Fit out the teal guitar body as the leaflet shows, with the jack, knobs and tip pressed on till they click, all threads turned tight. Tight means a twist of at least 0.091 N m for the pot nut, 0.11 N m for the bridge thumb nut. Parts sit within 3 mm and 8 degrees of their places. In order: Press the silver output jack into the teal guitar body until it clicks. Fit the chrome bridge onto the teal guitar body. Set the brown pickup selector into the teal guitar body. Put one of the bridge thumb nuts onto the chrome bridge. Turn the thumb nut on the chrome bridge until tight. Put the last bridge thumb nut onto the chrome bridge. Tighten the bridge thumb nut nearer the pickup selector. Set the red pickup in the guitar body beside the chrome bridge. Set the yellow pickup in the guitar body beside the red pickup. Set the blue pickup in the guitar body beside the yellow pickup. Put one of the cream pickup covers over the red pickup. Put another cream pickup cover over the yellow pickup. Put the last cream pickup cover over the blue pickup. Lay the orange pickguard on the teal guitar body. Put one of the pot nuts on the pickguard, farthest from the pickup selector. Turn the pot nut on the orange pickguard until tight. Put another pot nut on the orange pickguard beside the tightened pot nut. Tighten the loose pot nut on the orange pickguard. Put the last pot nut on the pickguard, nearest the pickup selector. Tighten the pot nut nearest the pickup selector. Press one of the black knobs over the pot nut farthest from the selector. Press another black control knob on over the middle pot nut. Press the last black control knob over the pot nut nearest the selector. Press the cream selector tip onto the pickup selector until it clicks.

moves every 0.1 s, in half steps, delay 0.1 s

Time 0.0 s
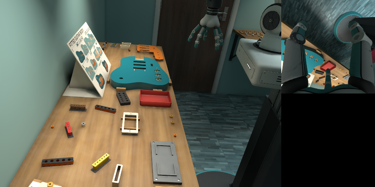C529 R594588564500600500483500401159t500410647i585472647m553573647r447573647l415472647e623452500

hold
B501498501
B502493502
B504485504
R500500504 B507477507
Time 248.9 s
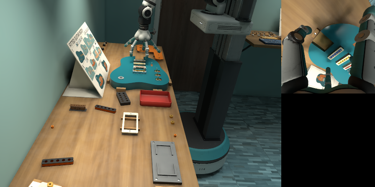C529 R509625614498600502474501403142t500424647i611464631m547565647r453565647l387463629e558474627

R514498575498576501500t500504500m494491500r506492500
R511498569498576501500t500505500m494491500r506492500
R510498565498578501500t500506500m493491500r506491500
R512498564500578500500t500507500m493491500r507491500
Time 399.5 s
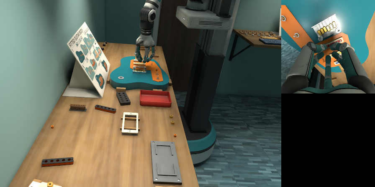C529 R508623580500600499467501594024t500480646i520495647m511516647r488516646l480494646e549477624

R425498580501420502500
R427498579501418502500
R427498579501418502500
R428498576501418502500
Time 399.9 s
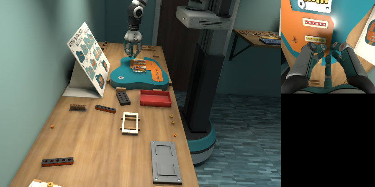C529 R492623597500600499420501560024t500480646i520494647m511516647r488516646l481494646e540478633

R428498576503418501500
R428498576503416501500
R426498577501416502500
R427498579501418502500
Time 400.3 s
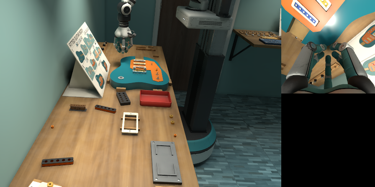C529 R476623613500600500400500503024t500480646i520494647m511516647r488516646l481494646e533481641

R423498581501418502500
R421498584501416502500
R416498589501418502500
R413500591501422502500
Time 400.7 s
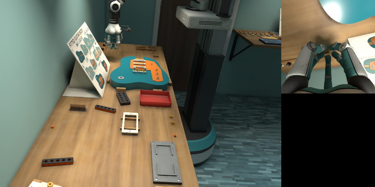C529 R459623630500600500416500446024t500480646i520494647m511516647r488516646l481494646e525487651

R415504590500428500500
R423516581500440500500
R437526569501452502500
R460534544501466502500
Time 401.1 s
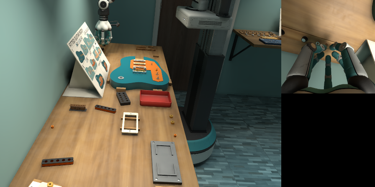C529 R443625646501600499447500415024t500480646i520494647m511516647r488516646l481494646e519495658

R480532522501480502500
R496518509501492502500
hold
R503498501
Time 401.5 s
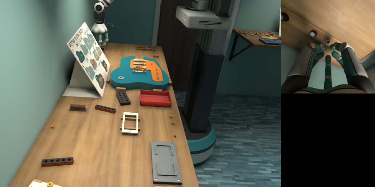C529 R437631652500600500463500407024t500480646i520494647m511516647r488516646l481494646e515503661

hold
hold
R503500501
R510510506
R515522510
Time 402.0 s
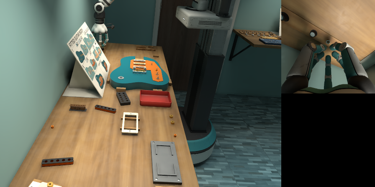C529 R437632652500600500463500407024t500480646i520494647m511516647r488516646l481494646e515503661

R516536512
R515542510
R510536506
R506522503
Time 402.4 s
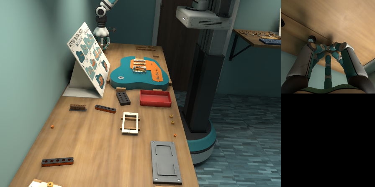C529 R440639654500600500463500407024t500480646i520494647m511516647r488516646l481494646e514506661

R503510501
hold
hold
hold
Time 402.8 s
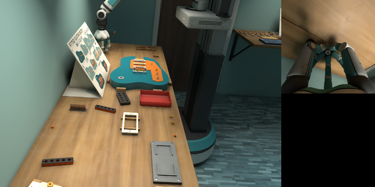C529 R440642654500600500463500407024t500480646i520494647m511516647r488516646l481494646e513508661

Rt500503500i496501500m498497500r502497500l503501500
Rt500505500i495502500m497496500r503496500l504501500
Ri495502500m497495500l504501500
Rt500505500i494502500m497495500r503496500l505501500
Rt500505500i494502499m497495499r503496500l504501500
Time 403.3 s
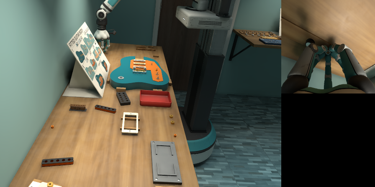C529 R440642654500600500463500407015t500484647i515495647m509512647r491513647l485495646e513508661

Rt500500499i494502499m499499499r503496500l505502500
Rt500502498i496501497m497496497r502497498l503501498
Rt500506497i491503495m494492495r505493495l508502495
Rt500510495i486504491m491488492r507490492l513504492
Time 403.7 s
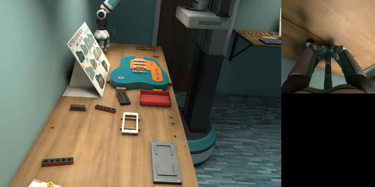C529 R440642654500600500463500407012t500485646i513496647m508511647r492511647l486496647e513508661

Rt500511495m491488492r508489492l514504492
R501494502i486504491
R501488502t500511494i487504492m493489493r507490493l514503492
R503472501500498500500t500510494
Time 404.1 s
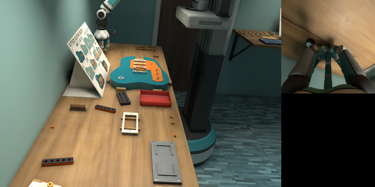C529 R440641654500600500463500407010t500486647i512496646m507509646r493510646l487496646e513507661

R504450500r506490493l514502492
R522436486500488500500
R546430463500470500500
R569442439500452500500
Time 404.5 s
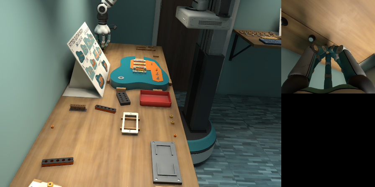C529 R444629650500600500473500404010t500486647i512496646m507509647r493510646l487496646e518496659

R582462425500440500500
R590484419502432499500
R592494418499426498500
R593498420499422498500l515501491
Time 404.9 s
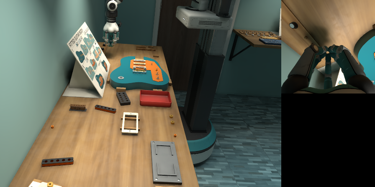C529 R460624635499600500514501401010t500486647i512496646m507509647r493510646l487496646e525486653

R590498423500420500500
R587498425500418500500
R583498427499418498500
R582500430499418498500
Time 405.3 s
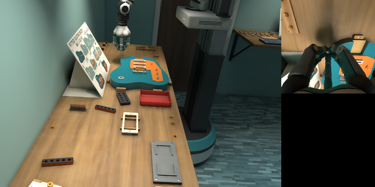C529 R481624617499600500573501432010t500486647i512497647m507509647r493510646l488495646e535478641

R581498428499420498500t500511494i486503492r505490494l513502492
R583498427500420500500
R583498427500420500500
R587498425499420498500
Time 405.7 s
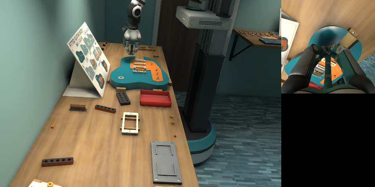C529 R496624603499600500597501478010t500486647i512497647m507509647r492510646l487495646e541476634

R589498422499420498500
R591498421499422498500
R592498418499426498500i486502492m494489493r506491494
R589502422497436499500
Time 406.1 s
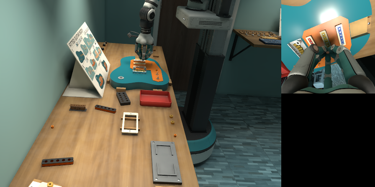C529 R515625586500600501594500535010t500486647i512496647m507509647r492510646l487495646e551474625

R583506427498446501500
R569510442500460500500
R547514461499476498500
R526514481499488498500
